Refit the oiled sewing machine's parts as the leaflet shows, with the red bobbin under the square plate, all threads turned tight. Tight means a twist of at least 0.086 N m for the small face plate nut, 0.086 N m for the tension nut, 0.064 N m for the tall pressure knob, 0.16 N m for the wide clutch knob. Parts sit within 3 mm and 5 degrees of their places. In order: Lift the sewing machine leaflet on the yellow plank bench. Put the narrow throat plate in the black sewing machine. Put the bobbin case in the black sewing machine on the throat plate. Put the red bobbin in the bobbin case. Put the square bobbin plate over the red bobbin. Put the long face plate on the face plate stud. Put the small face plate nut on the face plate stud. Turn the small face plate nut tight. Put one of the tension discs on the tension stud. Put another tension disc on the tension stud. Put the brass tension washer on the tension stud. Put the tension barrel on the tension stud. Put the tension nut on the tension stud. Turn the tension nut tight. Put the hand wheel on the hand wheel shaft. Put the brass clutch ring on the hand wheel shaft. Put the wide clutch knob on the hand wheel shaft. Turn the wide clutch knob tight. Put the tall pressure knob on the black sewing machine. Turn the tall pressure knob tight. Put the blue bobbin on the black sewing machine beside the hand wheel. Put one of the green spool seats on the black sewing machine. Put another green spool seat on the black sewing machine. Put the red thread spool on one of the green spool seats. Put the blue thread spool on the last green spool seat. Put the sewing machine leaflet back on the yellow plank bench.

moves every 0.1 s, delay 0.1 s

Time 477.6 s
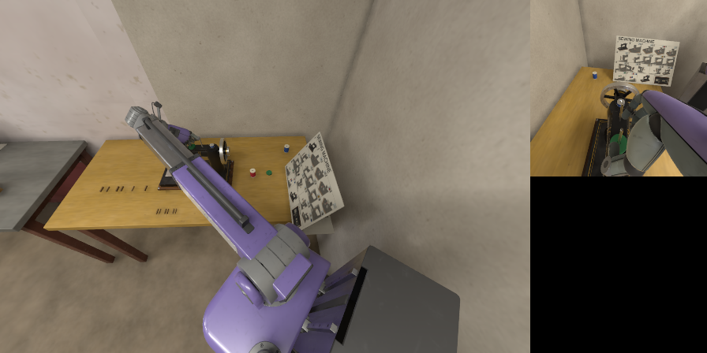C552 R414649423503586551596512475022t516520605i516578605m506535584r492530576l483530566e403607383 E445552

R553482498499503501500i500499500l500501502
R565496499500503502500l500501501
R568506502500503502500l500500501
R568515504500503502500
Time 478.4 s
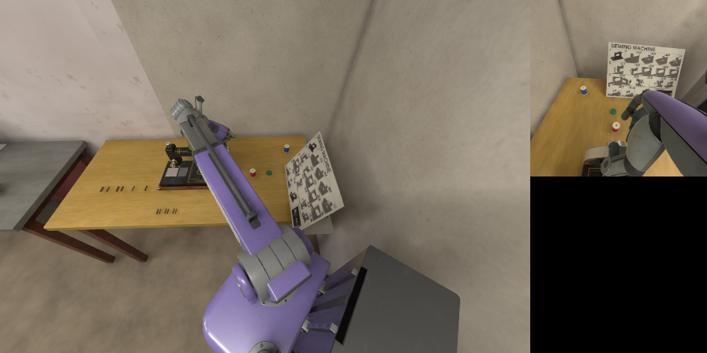C552 R458649424502586550594516469021t516520605i516576606m506536586r492532578l482532570e442606383 E445552

R553543502502501498500
R548548501502499497500
R545552500502499496500
R542555501501499495500
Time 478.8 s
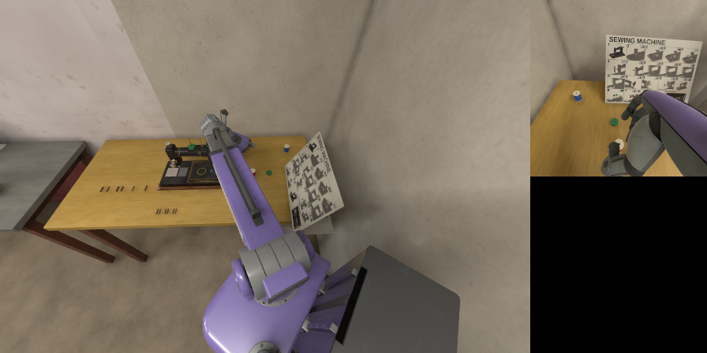C552 R479665424503585552594515469021t516520605i516576606m506536586r492532578l482532570e460620381 E445552

R540556502500500494500
R538556503500500493500
R537558504499501494500
R533557503499501495500
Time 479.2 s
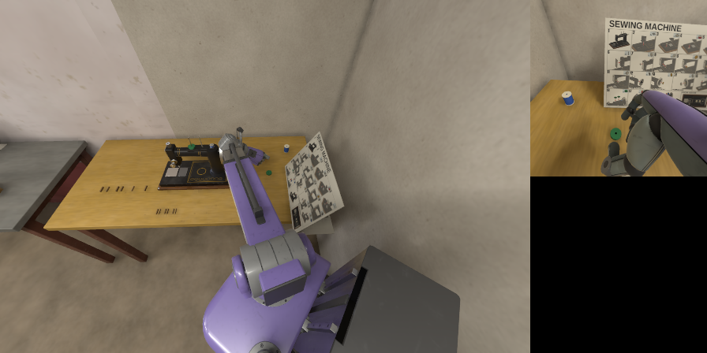C552 R495687425509584553595509470021t516520605i516576606m506536586r492532578l482532570e471639381 E445552

R528554501498501495500
R519546500
R510536500
R503522499
